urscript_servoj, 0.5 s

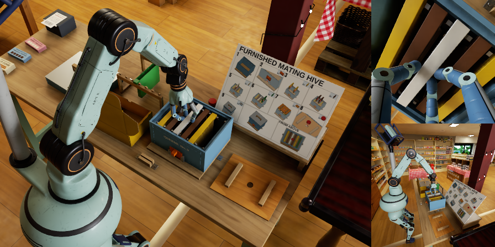R joints 2 26 112 -21 37 -84, 439 -74 142, -2 -22 -98, -16 96 -22, 20, tips 0 -31 148, 6 7 144, -12 5 142. Torso joints 291. Base. Camera -295 -681 1284, 48 40 -78, 64 -77 0
servoj([0.0408, 0.4599, 1.9591, -0.3697, 0.6430, -1.4715])
rq_move(220)
set_thumb([0.000, -0.031, 0.148])
set_index([0.006, 0.007, 0.144])
set_middle([-0.012, 0.005, 0.142])
set_torso([0.291])
set_base([0.000, 0.000, 0.0000])

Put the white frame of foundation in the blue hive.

servoj([0.0348, 0.4667, 1.9520, -0.3711, 0.6537, -1.4666])
rq_move(134)
set_thumb([0.000, -0.040, 0.146])
set_index([0.038, 0.022, 0.145])
set_middle([-0.037, 0.022, 0.148])
